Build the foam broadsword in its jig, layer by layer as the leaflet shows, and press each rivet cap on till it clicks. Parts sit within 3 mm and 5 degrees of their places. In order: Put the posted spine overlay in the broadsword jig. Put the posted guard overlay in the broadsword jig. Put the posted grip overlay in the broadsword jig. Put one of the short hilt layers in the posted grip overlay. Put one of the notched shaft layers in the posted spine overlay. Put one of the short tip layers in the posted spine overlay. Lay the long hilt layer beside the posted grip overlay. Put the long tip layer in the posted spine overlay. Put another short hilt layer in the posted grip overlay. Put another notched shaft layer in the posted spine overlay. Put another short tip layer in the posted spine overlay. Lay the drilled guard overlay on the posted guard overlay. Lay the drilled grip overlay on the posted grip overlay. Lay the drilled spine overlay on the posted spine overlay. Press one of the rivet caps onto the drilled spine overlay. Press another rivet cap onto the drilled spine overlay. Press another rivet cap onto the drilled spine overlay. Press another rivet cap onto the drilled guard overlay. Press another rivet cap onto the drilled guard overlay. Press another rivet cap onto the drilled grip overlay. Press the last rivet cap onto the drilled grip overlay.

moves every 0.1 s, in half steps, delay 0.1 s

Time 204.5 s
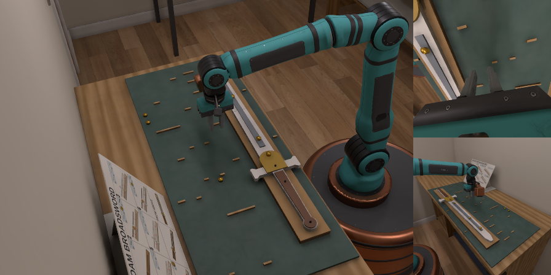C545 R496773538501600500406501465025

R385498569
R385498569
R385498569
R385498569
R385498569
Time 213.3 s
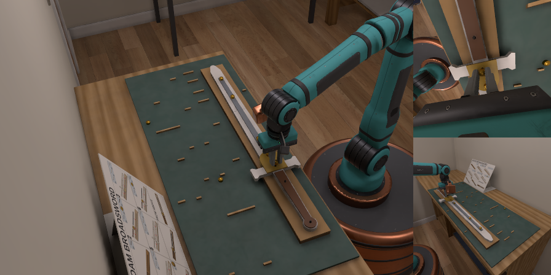C545 R545778501500600500406500465015

R502512501
R502508501
R502506501
hold
R501502503
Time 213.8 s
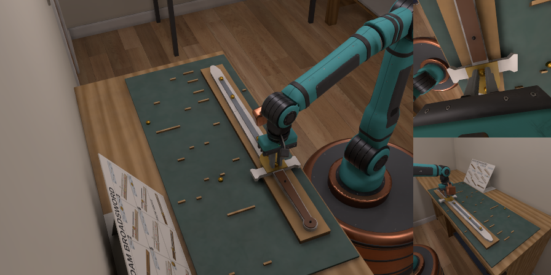C545 R545781501500600500406500465015

hold
hold
hold
R502504501
R502508501
R502510501
R502512501
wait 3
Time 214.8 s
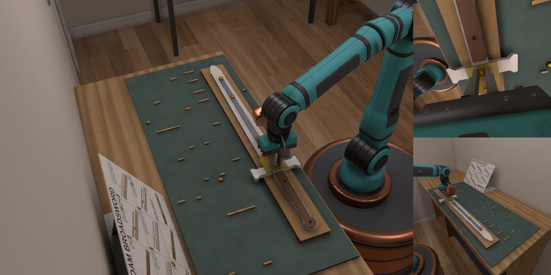C545 R545781501500600500406500465015

R502504501
R502500501
hold
R502500501500500500515
R501498503500500500513
R501498503
hold
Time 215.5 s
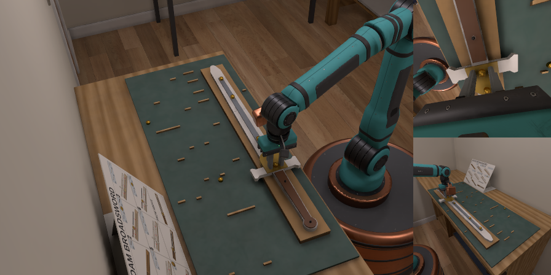C545 R545782501500600500406500465028

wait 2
R499480502
R492462507500500500497
R465452524499500502507
R435454541
R406468556500500500500
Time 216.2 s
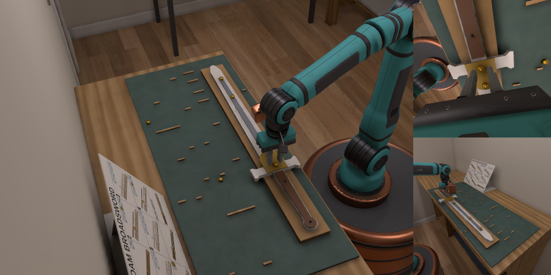C545 R544778501500600500406500465025

R393482566
R387492570
R386496572
R385496571
R385498571
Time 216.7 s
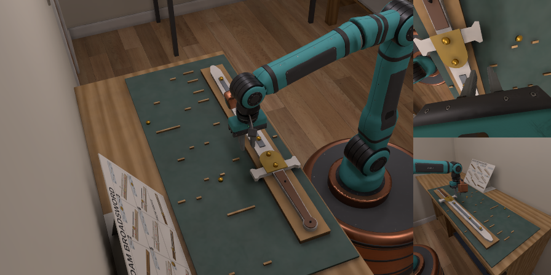C545 R520773515501600500406500465025

R385498571
R385498571
R385498571
R385500571
R385500571
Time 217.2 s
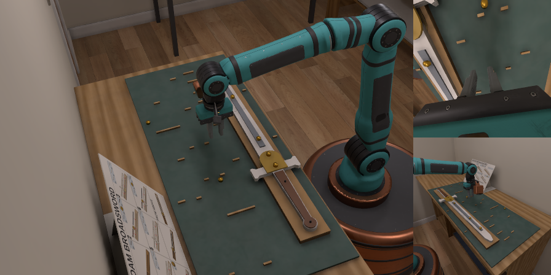C545 R497772528501600500406500465025

R385500571
R385498571
R385498571
R385498571
R385498569
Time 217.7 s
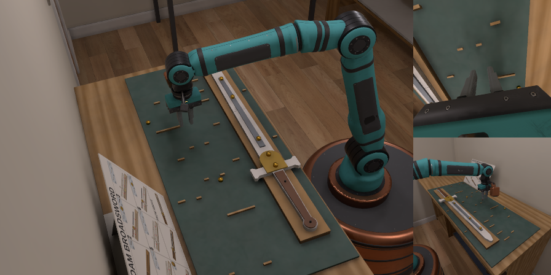C545 R472773543501600500406500465025

R387500570
R388502568
R393510566
R403518559
R429526545
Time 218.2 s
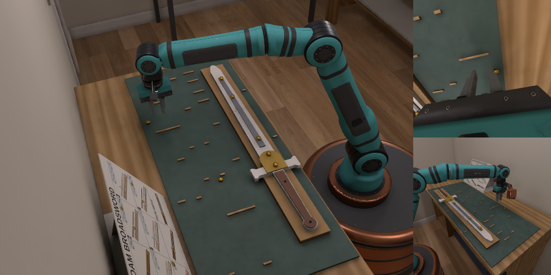C545 R444773560501600500406500465025

R457528527
R482524511
R495516502
R500508500
R503502499
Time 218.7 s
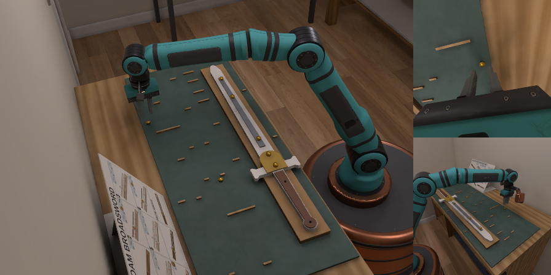C545 R434779566500600500406500465025

hold
hold
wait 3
R502496496
hold
hold
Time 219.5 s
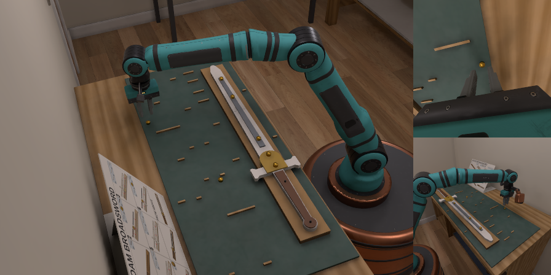C545 R434780566500600500406500465025

R503498499
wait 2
R503510499
R503522499
R503534499
R503536499
